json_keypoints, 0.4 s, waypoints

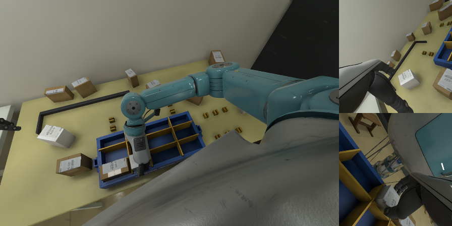R 267 -5 86, 6 27 -96, -98 21 0, 44, tips 15 15 125, 21 74 125, 5 74 125. L 468 310 216, 0 0 -100, -86 50 0, 96, tips 15 12 123, 21 -106 124, 4 -106 125. Base. Head -31 58. Camera 109 -36 603, 45 -27 -85, -52 -86 0
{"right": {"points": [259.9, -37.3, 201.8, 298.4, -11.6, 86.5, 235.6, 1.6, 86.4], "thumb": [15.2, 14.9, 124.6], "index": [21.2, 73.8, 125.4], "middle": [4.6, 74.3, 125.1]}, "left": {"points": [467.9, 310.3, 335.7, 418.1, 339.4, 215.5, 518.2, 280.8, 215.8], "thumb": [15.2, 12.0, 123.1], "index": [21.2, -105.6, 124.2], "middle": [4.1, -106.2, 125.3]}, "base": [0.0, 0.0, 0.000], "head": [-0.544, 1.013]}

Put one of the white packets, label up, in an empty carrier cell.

{"right": {"points": [259.7, -37.3, 199.5, 300.5, -12.1, 84.3, 233.3, 2.0, 84.0], "thumb": [15.2, 12.2, 124.7], "index": [21.3, 76.6, 125.6], "middle": [4.5, 77.3, 125.2]}, "left": {"points": [467.9, 310.5, 335.7, 418.1, 339.6, 215.6, 518.2, 281.0, 215.9]}}
